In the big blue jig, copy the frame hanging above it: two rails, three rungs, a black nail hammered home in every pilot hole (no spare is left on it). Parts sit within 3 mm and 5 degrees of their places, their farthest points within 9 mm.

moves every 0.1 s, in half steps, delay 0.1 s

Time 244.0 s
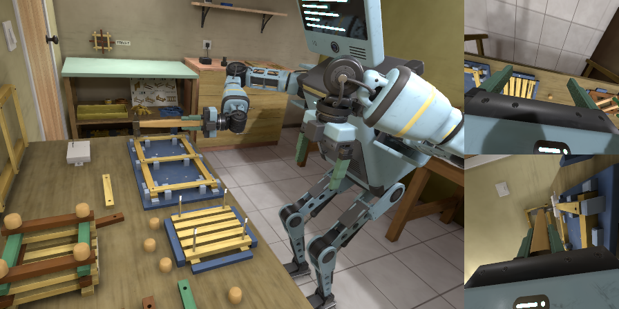C527 R459600504403500476500600499026e508569587 L550579389500600500541500409110e621547370

R507450503497500510500e502486506
R484660492511498450500e496540481
R492556499503500488500e498516494
R520346510487502551500e504466517
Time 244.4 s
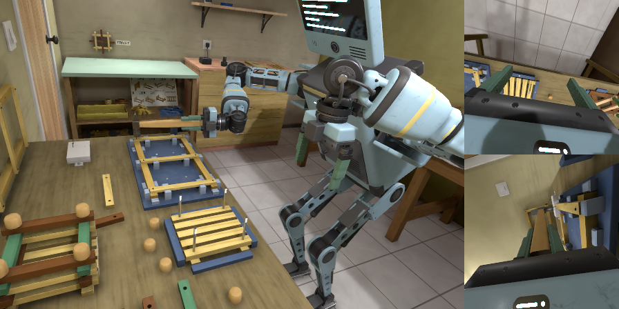C527 R459601504403499476500600499026e508569587 L550579389500600500541500409110e621547370

R508448504497500507500e503484508
R485658493511500450500e496538483
R493556497503500488500e498520494
R520346508488500553500e504466509
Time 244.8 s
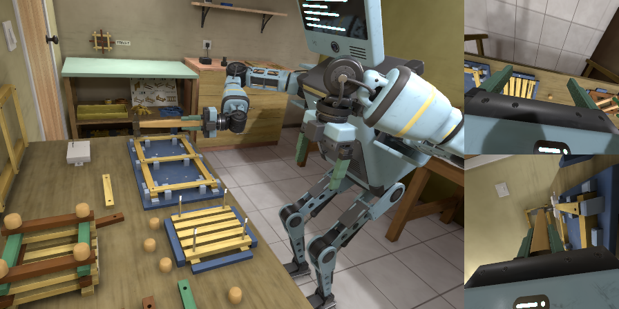C527 R459601504403500476500600499026e508570587 L550579389500600500541500409110e621547370

R507450503497500510500e502484506
R485658493511500450500e496538483
R493556500503500488500e498516494
R520346510487500551500e505464514
